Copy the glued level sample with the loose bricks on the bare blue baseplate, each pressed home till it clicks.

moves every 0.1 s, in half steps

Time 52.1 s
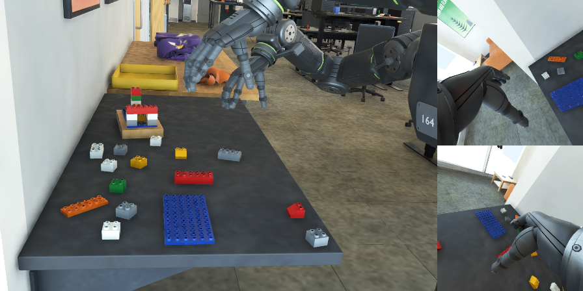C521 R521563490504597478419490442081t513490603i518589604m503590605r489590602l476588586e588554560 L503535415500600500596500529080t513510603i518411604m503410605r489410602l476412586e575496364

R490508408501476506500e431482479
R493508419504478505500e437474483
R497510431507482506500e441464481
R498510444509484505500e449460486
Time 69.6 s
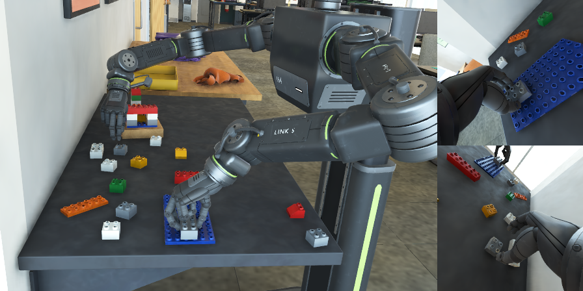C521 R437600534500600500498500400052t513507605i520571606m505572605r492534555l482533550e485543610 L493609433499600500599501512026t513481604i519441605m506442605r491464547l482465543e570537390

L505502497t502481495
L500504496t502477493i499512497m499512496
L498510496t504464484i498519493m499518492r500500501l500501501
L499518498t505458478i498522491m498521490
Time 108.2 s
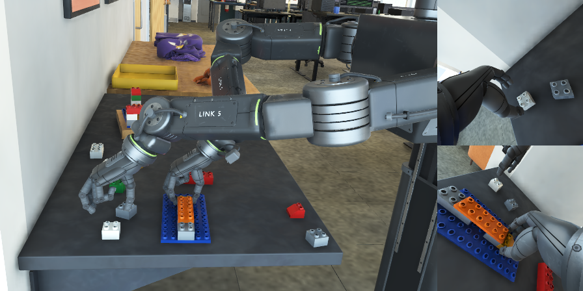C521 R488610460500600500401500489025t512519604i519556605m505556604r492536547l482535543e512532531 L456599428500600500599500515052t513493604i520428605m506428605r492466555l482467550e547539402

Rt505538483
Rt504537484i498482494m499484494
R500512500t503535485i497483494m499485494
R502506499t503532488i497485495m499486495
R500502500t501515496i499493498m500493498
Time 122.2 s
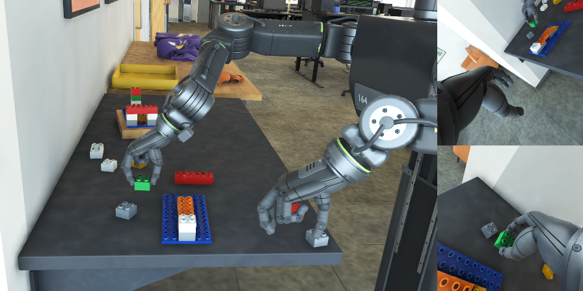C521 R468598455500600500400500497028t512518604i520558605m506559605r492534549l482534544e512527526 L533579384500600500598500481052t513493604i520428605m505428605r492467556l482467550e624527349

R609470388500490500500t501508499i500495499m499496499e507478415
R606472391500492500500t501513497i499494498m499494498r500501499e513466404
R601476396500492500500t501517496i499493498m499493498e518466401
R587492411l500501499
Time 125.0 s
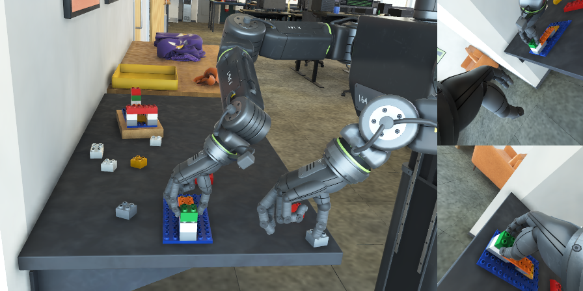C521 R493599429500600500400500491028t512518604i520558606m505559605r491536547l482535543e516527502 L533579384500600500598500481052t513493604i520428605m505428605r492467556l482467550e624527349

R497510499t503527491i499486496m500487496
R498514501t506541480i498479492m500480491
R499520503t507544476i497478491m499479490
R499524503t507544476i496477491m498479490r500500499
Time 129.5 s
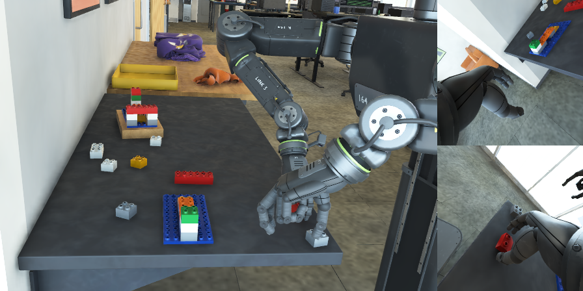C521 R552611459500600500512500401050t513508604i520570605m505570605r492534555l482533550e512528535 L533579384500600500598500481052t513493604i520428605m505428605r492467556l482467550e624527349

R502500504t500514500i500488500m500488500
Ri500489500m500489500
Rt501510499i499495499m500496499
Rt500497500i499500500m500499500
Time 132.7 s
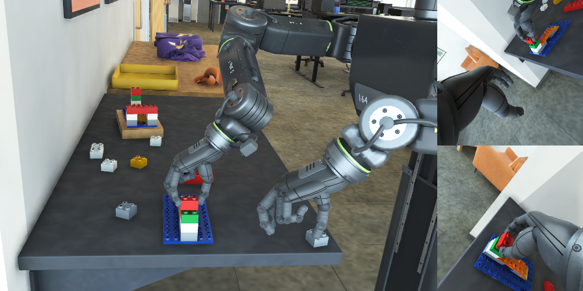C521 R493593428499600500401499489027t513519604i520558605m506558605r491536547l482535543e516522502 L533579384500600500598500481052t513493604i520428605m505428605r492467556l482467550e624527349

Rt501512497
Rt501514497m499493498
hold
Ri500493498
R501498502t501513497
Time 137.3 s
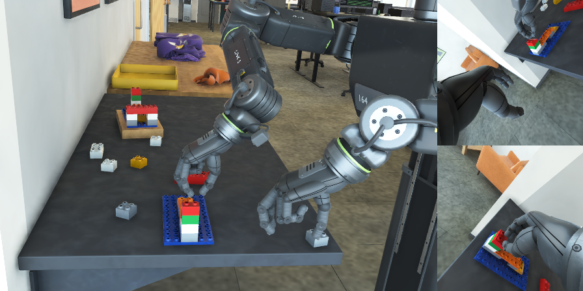C521 R497589429499600500401499485016t513527603i519555605m505556605r491534555l482533549e516516503 L533579384500600500598500481052t513493604i520428605m505428605r492467556l482467550e624527349

R510516507r500500501
R503518503
R501520502
R501520502
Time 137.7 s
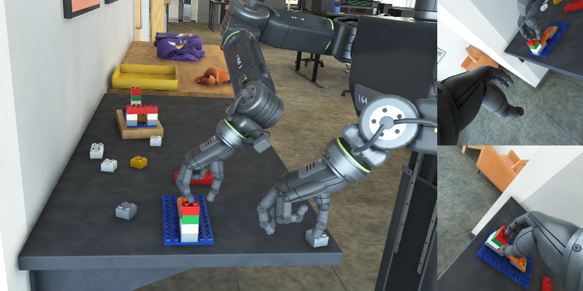C521 R498592430499600500401499485023t512522605i520557605m505557606r491534556l482533550e516517503 L533579384500600500598500481052t513493604i520428605m505428605r492467556l482467550e624527349

R502520504
R502522504
hold
hold
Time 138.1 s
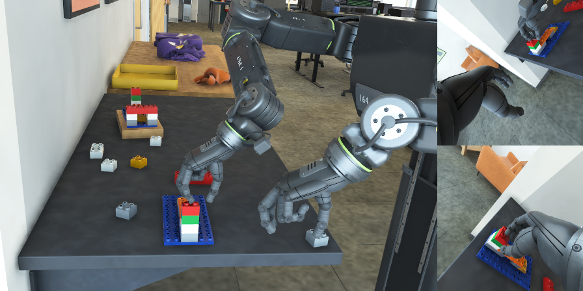C521 R498592430498600499401498486022t512522605i520555604m505557606r491534556l482533550e516518503 L533579384500600500598500481052t513493604i520428605m505428605r492467556l482467550e624527349

R503520503i501503502
hold
Ri501504502
R503520503502500495500i501505502
hold
R503510503i501506503
R503492503
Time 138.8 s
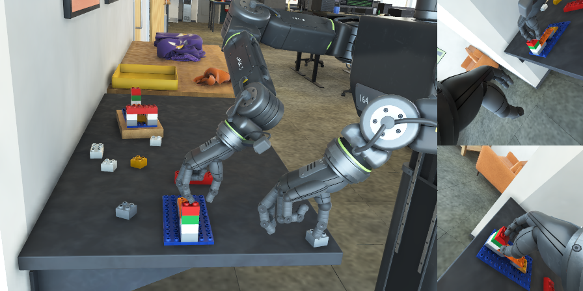C521 R498592430498600499401498486023t512521605i520555605m505557606r491534556l482533550e516518503 L533579384500600500598500481052t513493604i520428605m505428605r492467556l482467550e624527349

R494476507503504497500i501507502
R476466515501510497500
R449470528502520499500i500502500e498484514
R421494543500530500500i500497499e495502513
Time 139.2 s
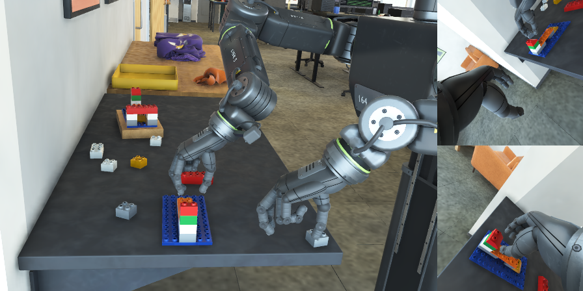C521 R493588432500600500400500493026t512521605i520561607m505557606r491534556l482533550e516516505 L533579384500600500598500481052t513493604i520428605m505428605r492467556l482467550e624527349

R398520556500538500500t500496500i499500499m500504500e493522510
R383540561500544500500t500490500i500506499m500510500
R377544564500546500500t500486500i500512500m500514500
R379546563500544500500i500510500
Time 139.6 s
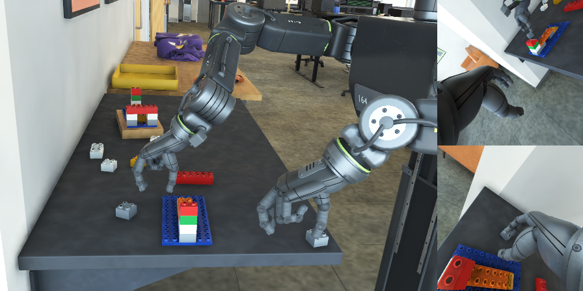C521 R473594441501600501401501517044t512511605i520568606m505568606r491534556l482533550e515521506 L533579384500600500598500481052t513493604i520428605m505428605r492467556l482467550e624527349

R394540556501540502500i500506499
R415532546499532503500
R444522532499522503500
R471510518
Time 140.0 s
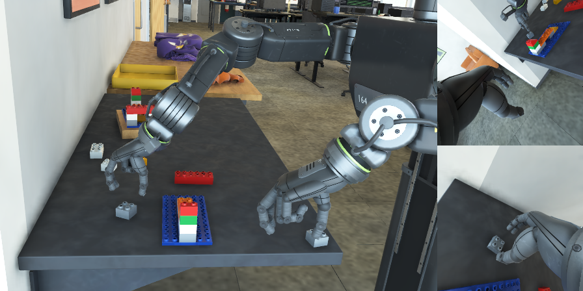C521 R460599448501600500406501534052t512507605i520572605m505572606r491534556l482533550e515529504 L533579384500600500598500481052t513493604i520428605m505428605r492467556l482467550e624527349

R489504510
hold
hold
hold
R502514504
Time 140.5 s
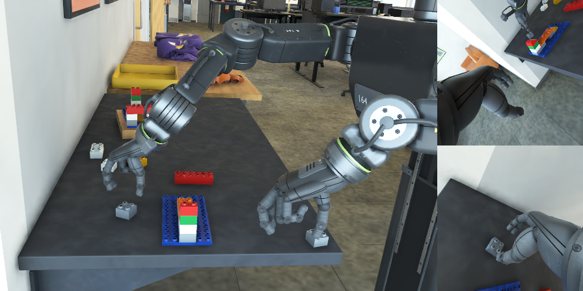C521 R459600449500600500406500535052t512507605i520572605m505572606r491534556l482533550e515530504 L533579384500600500598500481052t513493604i520428605m505428605r492467556l482467550e624527349

R502530504501498502500
R502544504e508524488
R503548503
R503544503500498500500
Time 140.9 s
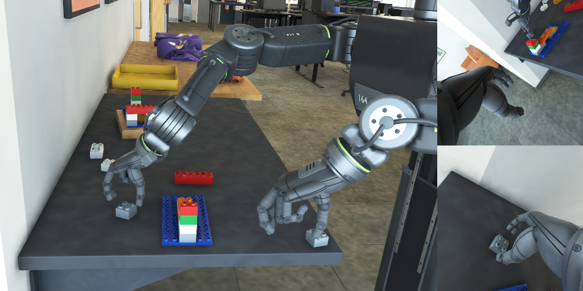C521 R458607449500600501406499534052t512507605i520572605m505572606r491534556l482533550e516533503 L533579384500600500598500481052t513493604i520428605m505428605r492467556l482467550e624527349

R503536503
R500524504
Rt500502500i500496501m500497500
Rt500508500i500491501m500491500
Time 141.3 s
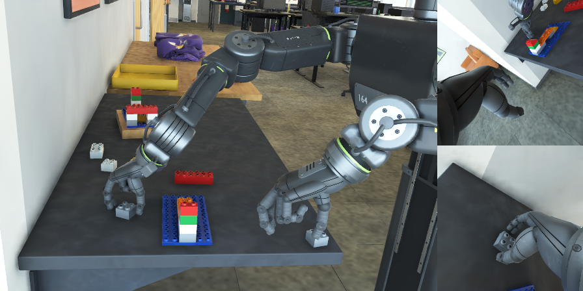C521 R458611449500600501406500534050t512508605i520570605m505571606r491534556l482533550e517536502 L533579384500600500598500481052t513493604i520428605m505428605r492467556l482467550e624527349

R503500501t500511500i500488501m500488500
Rt500511500i500489500m500489500
Rt500504499
Rt500503499
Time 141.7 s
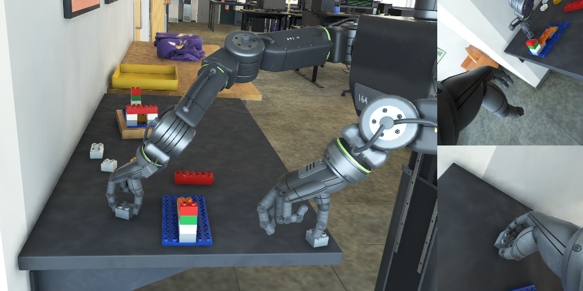C521 R459611449500600501406500534030t512517605i520559606m505559606r491534556l482533550e517536502 L533579384500600500598500481052t513493604i520428605m505428605r492467556l482467550e624527349

Rt501506499i499495499m500496499
Rt502519495i499489497m500491496r500500498l501500498
Rt503530490i498484495m499486494
R503488503t503527491i498486495m499488495r500500497 L506502513500506500500
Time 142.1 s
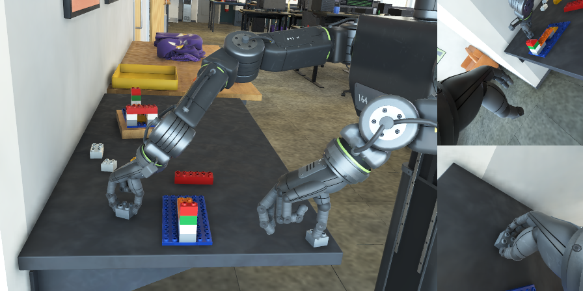C521 R459611449500600501406500534026t512519604i520557606m505557605r492534554l482533548e517536502 L533579384500600500598500481052t513493604i520428605m505428605r492467556l482467550e624527349

R504470505t502524493i498486496l501500498 L516510530500516500500
R516456515500490500500t502521494i498488496m500490496r500500498 L529520557500532500500
R537450536500474500500t502518495i499489497m500491497r500500498l500500498 L541532584500548500500
R562454557500456500500t502515497i499491498m500494498r500500498l500500498e474426611 L552542606500560500500e490506498
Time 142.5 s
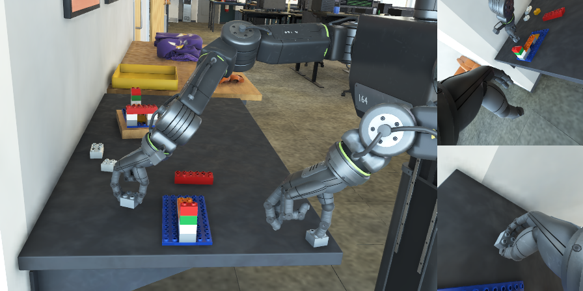C521 R462604452499600501403499526027t512518604i520557605m505557605r492534552l482533546e515531507 L538583393500600500593500462052t513493604i520428605m505428605r492467556l482467550e624527349

R584462576499444498500t501512498i499493499m500495499r500500498e481424635 L558548621500568500500e470506496
R590478580499440498500t501510498i499494499m500496499r500500498l500501498e492438634 L562550628500570500500e453506498
R585498573499444498500t501509499i499495499m500497499r500500498e500466615 L562550630500572500500e439508502
R565518554501458497500t501507499i500496499r500501498 L562550628502572499500e422510503
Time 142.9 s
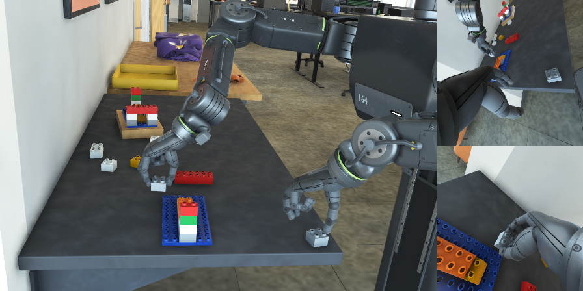C521 R475601464498600500400498494028t512517605i520557606m505558605r492534549l482534544e512520529 L547591414500600499570500429052t513493604i520428605m505428605r492467556l482467550e618528349

R539534532500476496500t501506499m500498499r500501499l500501500 L560548624502572499500
R518538516r500502500 L553544610502564499500
R505526506499496498500 L544534590502552499500
Rt501510498i499495499m500496499 L533524562502534499500
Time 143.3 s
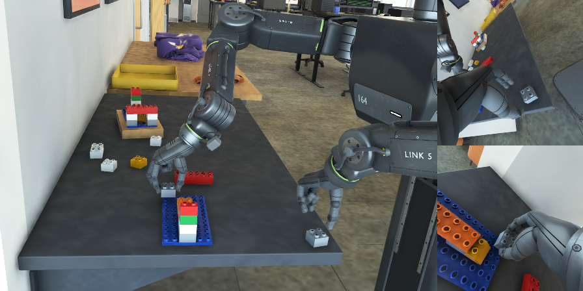C521 R478607467500600500401500486028t512517605i520557606m505558605r492535549l482534544e512522534 L555599431500600500542500409052t513493604i520428605m505428605r492467556l482467550e604531350

R503502501500500500500t501513498i499494499m500495499r500500499 L520512535
R503498501t501514497i499493498r500500498l500500499 L509504515500508500500
Ri499492498m499494498r500501498
Rt501511498l500501499
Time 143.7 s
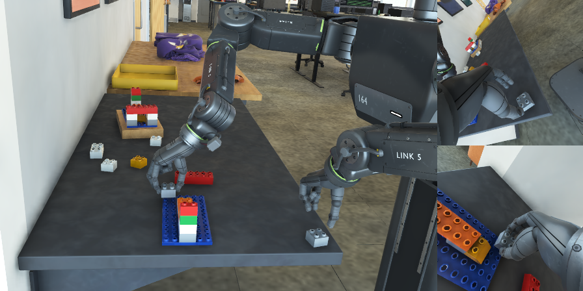C521 R479607467500600500401500486027t512518604i520557606m505558605r492536547l482534543e512523534 L557600434500600500536500407052t513493604i520428605m505428605r492467556l482467550e600532351

Rt501510498i499493498m500495498
Rt501509498i499494499m500496499
R507500501500504500500
R512500501500508500500t501511498
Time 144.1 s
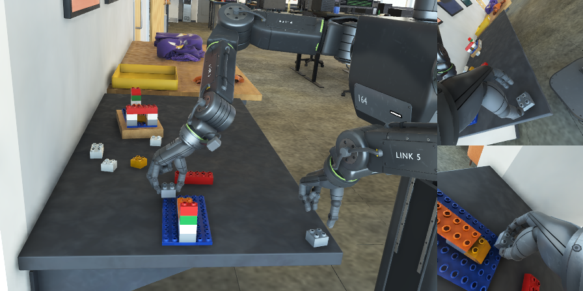C521 R479607467500600500401500487028t512517604i520557606m505558605r492536547l482535543e512523534 L557600434500600500536500407052t513493604i520428605m505428605r492467556l482467550e599532351

R511502499t501512498m500495499
R506504499t501511498
R503506501t501510498
R501508502t501509499m500496499
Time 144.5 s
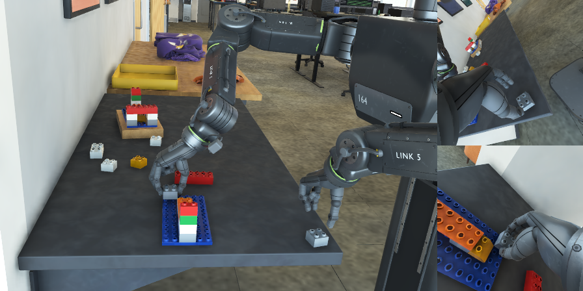C521 R480608466500600500401500490028t512517604i520557606m506558606r492536547l482535543e512523533 L557600434500600500536500407052t513493604i520428605m505428605r492467556l482467550e599532351

R502506499t501508499i500495499
R501502497t501507499m500497499r500499501l500499501
R499502498t501506499i500496499r500499502 L503500501
R497502503l501499502
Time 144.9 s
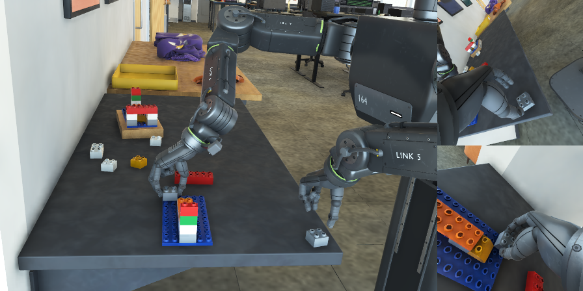C521 R479608466500600500401500490028t512517605i521557606m506558606r492535548l481535544e512524532 L557600434500600500536500407052t513493604i520428605m505428605r492467556l482467550e600532351

R499502507t501505499m499498499r500499502
R504500509r500499502l501499502
R507500506t501508499m500497499
R509500500t502512498i499495499m500496499r499500500l499500500
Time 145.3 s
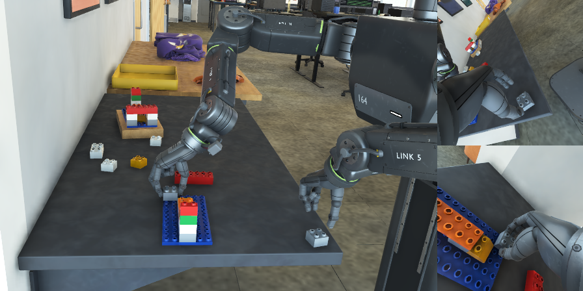C521 R480609467500600500401500490028t512517604i521557606m505558605r492534551l482533546e512524533 L557600434500600500536500407052t513493604i520428605m505428605r492467556l482467550e600532351

R505500497t502514497i499493498m500495498r500501498l500501499
R501502497t502518496i498491498m500493498
R497508499t503531489i498483494m499486494
R498512501t506543478i497476490m499479490l500500499
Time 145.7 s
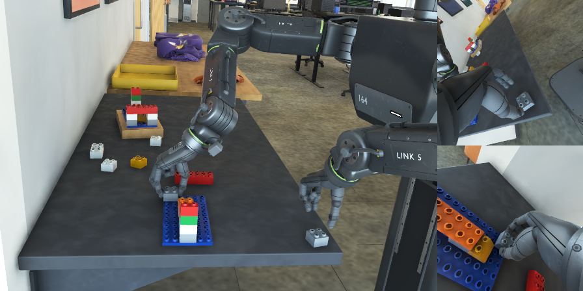C521 R480609466500600500401500490026t512518604i521556606m505556605r492535549l482535545e512525533 L557600434500600500536500407052t513493604i520428605m505428605r492467556l482467550e600532351

R499518503t506545477r499501499e499508494
R501520502t506545476l500500498e499510487
R501520502500500500500t505544478i490480492m498481492r499501499l500501499
Rt506540483i490483494m497484494r500500499
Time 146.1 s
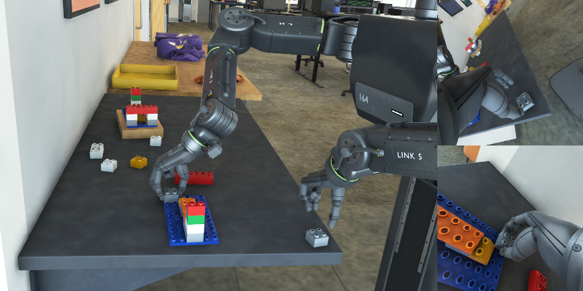C521 R480610466500600500400500490025t511518604i525554605m508556604r491536548l482535543e512525532 L557600434500600500536500407052t513493604i520428605m505428605r492467556l482467550e599532351

Rt506535487i491485495m497486495
Rt505530490i495486496m497487495
Rt505527491i496487496m499488495
Rt505526492i497488496m499489496
R500512504t505524493 L497512503
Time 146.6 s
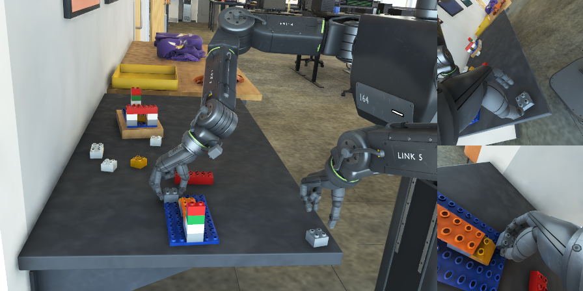C521 R480610466500600500401500490026t510517604i521555605m506556604r491536547l482535543e512525532 L557600434500600500536500407052t513493604i520428605m505428605r492467556l482467550e599532351

R500506504t505526492 L495536503500502500500
R500502504t502514497i499494498m500494498 L495554503
R501500506t500501500i501500500m501500500 L497560503
Rt500499500i500501500m500501500 L500548504
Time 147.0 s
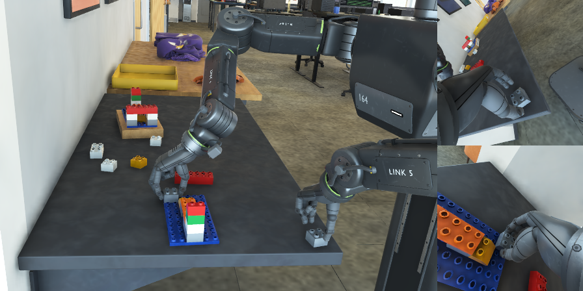C521 R480610466500600500401500490028t510515604i522555605m506557605r491536547l482535543e512525532 L556608434500600501536500407052t513493604i520428605m505428605r492467556l482467550e597535352

Rt500499500i500502500m500502500 L503530505
Rt500499500i500502500m500502500 L502512504t500494500i500506500m500506500
Rt500498500i500503500m500503500 Lt500488500i500511500m500511500
Rt501494500i500509500m500508500r500500501l500499502 Lt500488500i500512500m500512500
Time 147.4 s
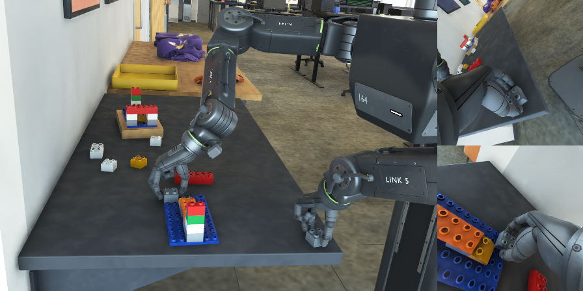C521 R480610467500600500400500490032t510514604i521558605m506560605r491536547l482535543e512525532 L556611434500600500536500407038t513486604i520436605m505435605r492467556l482467550e596537353

Rt502493500i499510500m499508500r500497503l500499503 L502498499t500496500i499502500m500502500
Rt502493500r500498505l501498504 Lt501482496i499509498m500508498r500499498l500500498
Rt502497500i499504500r500499503l500499502 Lt500498500i500503500m500504500r500499500l500501500
Rt501501500r500500502l501498503 Lt500501500i500502500m500503500
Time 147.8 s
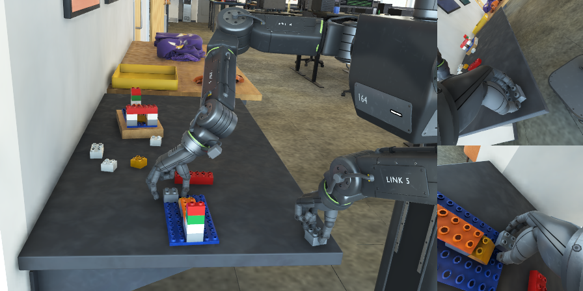C521 R480610467500600500400500490047t512508604i520567605m505567605r491534552l482533547e512525532 L556611434500600500536500407028t513481604i520440605m506440605r492466555l482467549e597537353

Rt500503500r500500502 Lt502484496i499508499m499508498r500500499l500500499
Rl501499502 Lt504466486i498515495m499514494r500500498
Rr500500502 Lt504462483i498517494m499516493l501500498
R502498499r500500502 Lt504466485i498518494m500517493r500500498l501500498
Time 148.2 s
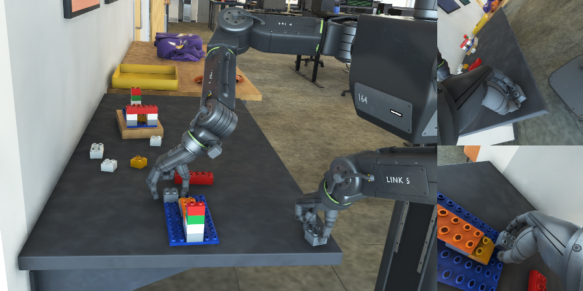C521 R480610467500600500400500490045t512510604i520568605m505567605r492534554l482532549e512525532 L556611434500600500536500407025t513479604i520440605m505441605r492466553l482467548e597537353

Rl500501501 Lt503470488i498517495m500516494r500500498
Lt502473490i499515496m500514495r500500498l500500498
R503500501r500500501 Lt501478493i499512497m499511496r500500498l500500498
Lt501483495i499509498m499508497r500500498
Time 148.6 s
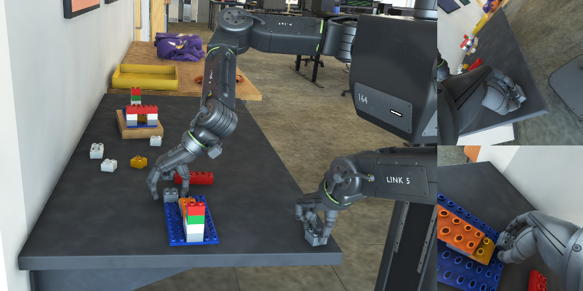C521 R480610466500600500400500490045t512510604i520568605m505567605r492534555l482533550e512525532 L556611434500600500536500407026t513479604i520441605m505441605r492466551l482467546e597537353

Lt501487497i499507499m499506498r500500498l500499498
Lt501490498i499506499m500505499r500500498
R501494502 L501496502t500491498i500505499m500504499r500500498
R501476502 L500480504t501490498m500505499r500499498l500499499
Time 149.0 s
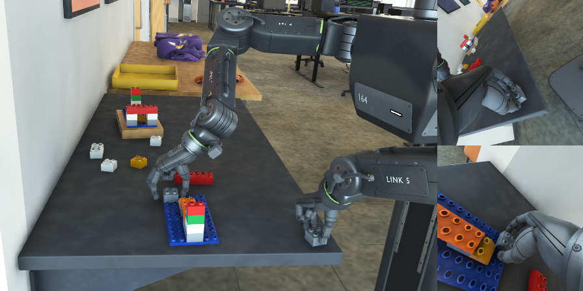C521 R480610466500600500400500490045t512510604i520568605m505567605r492534555l482533550e512525532 L556611434500600500536500407027t512480604i520441605m505440605r492466549l482466544e597537353

R499454503 L491462509t501486496i499507498m500506498
R493432510e505458520 L465454525500502500500t502482495i499509498m500508497l500499499
R480422523500502500500e508450527 L433458542500506500500t502480494i499510498m500509497r499499499e419476529
R451430547500506500500e510458540 L403470561500508500500t502478493i499511497m500510496
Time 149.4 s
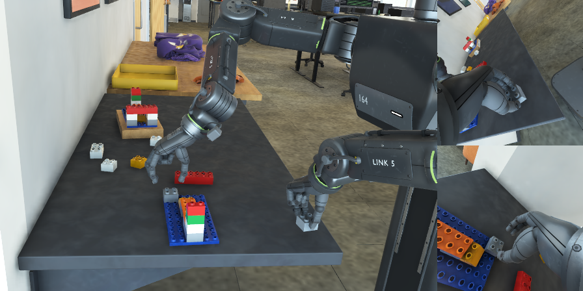C521 R478599468499600500400499491045t512510604i520568605m505567605r492534555l482533550e513519535 L550604438500600500534500406026t513480604i520441605m506440605r492465547l482465543e592535354

R423448571500510500500t500498501i500503500m500503501e511470548 L384478574500510500500
R397470592500514500500t500497501i500504500m500505501e511504561 L374486580500510500500r500499500
R387486603500514500500t500497500e509524558 L371486582501512502500m499510497
R381494610500516500500m500502500e506532546 L371486582501512502500
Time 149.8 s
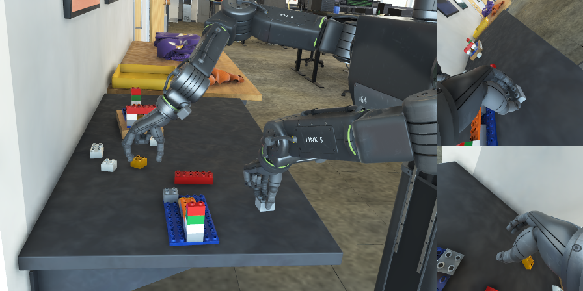C521 R461594483500600500400500498051t512508605i520571605m505571606r492534556l482533550e515517544 L529601451501600500528500404026t513480604i520441605m506441605r491464547l482465543e570532366

R380498613500516500500e505524531 L372488580502510504500t502480494i498510498m499509497
R383502609501514502500e502522514 L373488579502510504500t502481494
R391508602501514502500e497530499 L376492575502510504500t502482495i499509498
R415522579501510502500e496536491 L389502569501510502500m500508498
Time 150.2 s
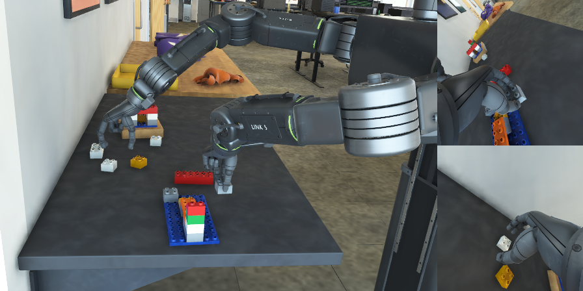C521 R441595501501600500400501506052t512507604i520572605m505571606r492534556l482533550e515521549 L507600464501600500522500402026t513480604i520441605m505440605r491464547l482465543e556535383

R444534555501508502500e495536485 L408516558t502483496
R471530529e494526483 L442534536499504503500
L473542517t501484496i499508498
L494536501t501485496m500507498
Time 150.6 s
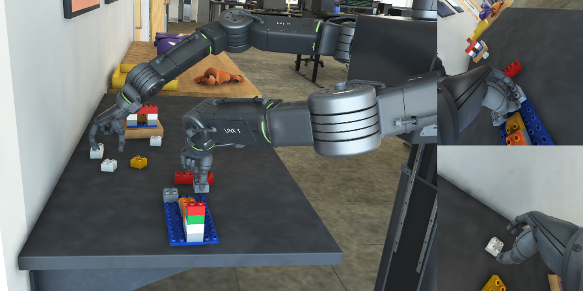C521 R436600506501600500400501509052t512507604i520572605m505571606r492534556l482533550e515526547 L497605471501600500519500402027t513480604i520441605m505440605r491464547l482465543e549541396

Lt501486496i499507498
Lt501487497i499507499m500506498
hold
Lt502483495i499508498m499508497
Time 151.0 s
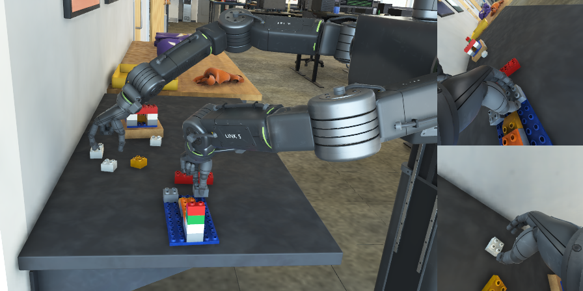C521 R436600506500600501400500509052t512507604i520572605m505571606r492534556l482533550e515526547 L497607470500600500519500402027t513480604i520441606m506440605r491464547l482465543e549542396

hold
Lt501484496m499507498
Lt501483496
R505496496 L503498497t501481495i499510498m500508498
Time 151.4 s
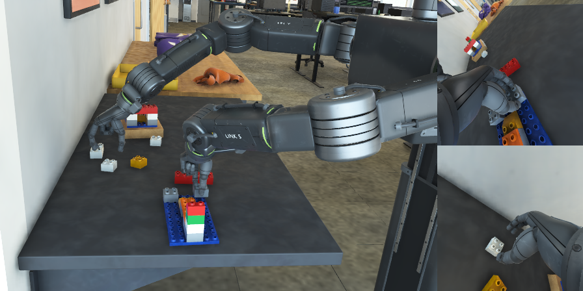C521 R436600506500600501400500509052t512507604i520572605m505571606r492534556l482533550e515526547 L497607470500600500519500402027t513480604i520441605m505441605r491464547l482465543e549542396

Lm500509497
hold
L504498498t501483495i499509498m500508497
Lt501484496
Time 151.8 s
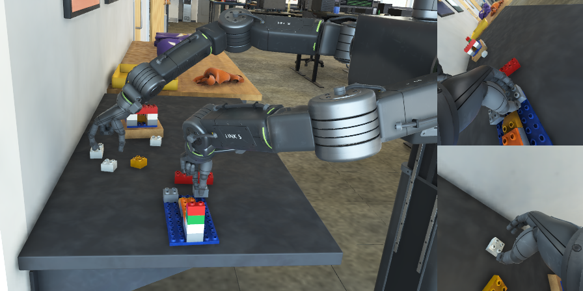C521 R436600506500600501400500509052t512507604i520572605m505571606r492534556l482533550e515526547 L497607470500600500519500402026t513480604i520441605m505440605r491464547l482465543e549542396

L504498498t501485496i499508498m500507498
hold
L501498497t501486496
L497500495
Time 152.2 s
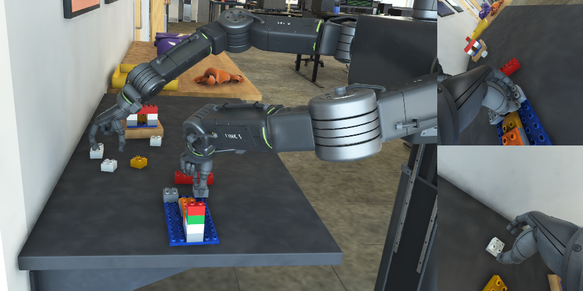C521 R436600506500600501400500509052t512507604i520572605m505571606r492534556l482533550e515526547 L497607470500600500519500402027t513480604i520441605m505440605r491464547l482465543e549542396

L497500495
L499502494t501483495
L501504497t502481495i499509498m500508497
L502506499t502480494i499510498m500509497
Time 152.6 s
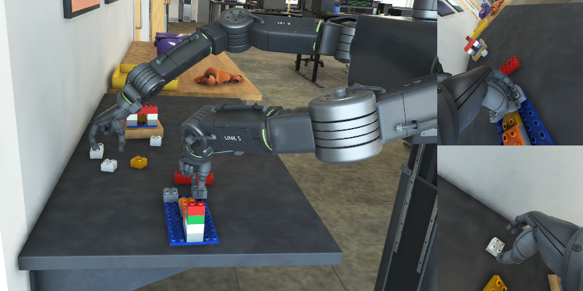C521 R436600506500600501400500509052t512507604i520572605m505571606r492534556l482533550e515526547 L496607469500600500519500402026t513480604i519441605m505441605r491464547l482465543e550543396

L502506499
L499504498
L499502498t502481495
L502500504
